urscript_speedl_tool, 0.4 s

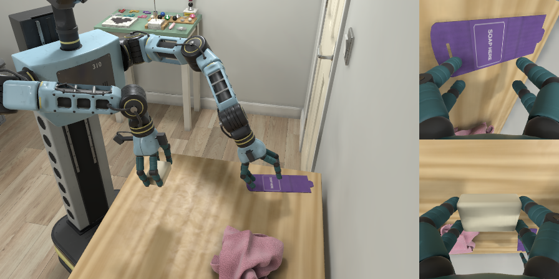R -143 666 774, 19 98 -2, 21 -2 98, 70, tips 19 -43 131, 19 44 131, -19 44 132, -19 -43 131. L 169 768 865, 46 87 -15, 88 -47 -4, 69, tips 19 43 131, 19 -43 131, -19 -43 131, -19 43 132. Base. Camera 815, 0 59 81, 100 0 0

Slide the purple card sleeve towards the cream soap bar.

speedl(in_tool([0.001, 0.000, 0.000, 0.00, 0.00, 0.00]), a=5) # right
rq_move(128) # right
set_thumb([0.000, 0.000, 0.000]) # right
set_index([0.000, 0.000, 0.000]) # right
set_middle([0.000, 0.000, 0.000]) # right
set_ring([0.000, 0.000, 0.000]) # right
speedl(in_tool([0.001, -0.025, 0.013, 0.00, 0.00, 0.00]), a=5) # left
rq_move(96) # left
set_thumb([0.000, 0.000, 0.000]) # left
set_index([0.000, 0.000, 0.000]) # left
set_middle([0.000, 0.000, 0.000]) # left
set_ring([0.000, 0.000, 0.000]) # left
set_base([0.000, 0.000, 0.000])
